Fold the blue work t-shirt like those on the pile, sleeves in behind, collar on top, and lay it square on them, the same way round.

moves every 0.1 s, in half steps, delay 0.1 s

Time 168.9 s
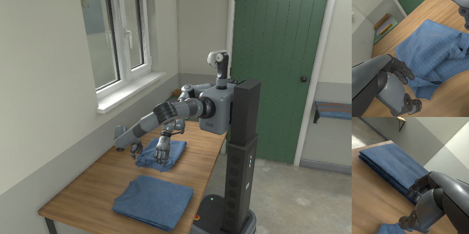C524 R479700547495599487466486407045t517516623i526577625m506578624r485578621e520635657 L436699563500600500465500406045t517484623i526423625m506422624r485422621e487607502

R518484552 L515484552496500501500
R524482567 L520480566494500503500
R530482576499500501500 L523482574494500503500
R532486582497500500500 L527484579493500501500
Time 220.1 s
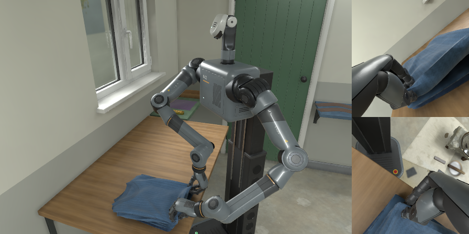C524 R516705491441577525570564470002t518531625i524550625m506549625r488546620e479613548 L496705447458589518582546465004t514467623i524447625m506446627r487451621e610633446

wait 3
Rt503534485i499483492m500492495r500501500 Lt506469487i499517492m500512493r500503498
Rt500516494i500502500m500506499r499508501 Lt504487495i500500498m500498497r499493500
Rt499495499i502519501m500524502r498525502 Lt503508500i502484500m500488498r498482500
Rt499485499i502523500m500525500r498528501 Lt503516500i502481500m500476500r498479500
Rt499480500i502521499m500521499r498523500 Lt502520500i502481499m500480498r498483500
Rt499487500m500509499r499510499 Lt501513500m500488499r499490499
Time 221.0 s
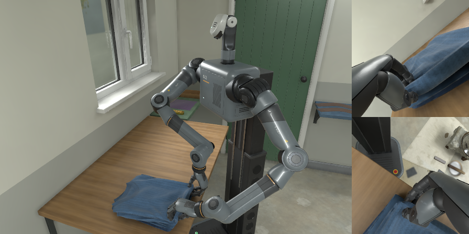C524 R516705491441577525570564470021t517529624i525564626m506568626r486566622e479613548 L497705447458589518582546465020t516472623i525435625m506435625r486436621e610633446

Rt500496500i500505499m500502499 Lt500505500i500495500m500498499r499493500
Rm500499500 Lt500500501r500496500
hold
hold
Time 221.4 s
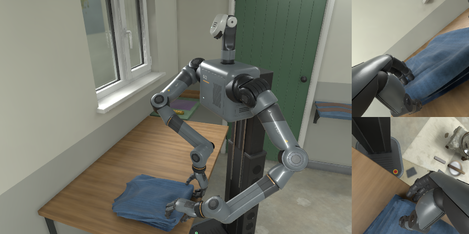C524 R516705491441577525570564470043t517517624i526576624m506577624r485576621e479613548 L497705447458589518582546465044t517484623i526423625m506423625r485424621e610633446

Lt500499500
R501500499
L503500500
R503500500
R503498500 L504498499
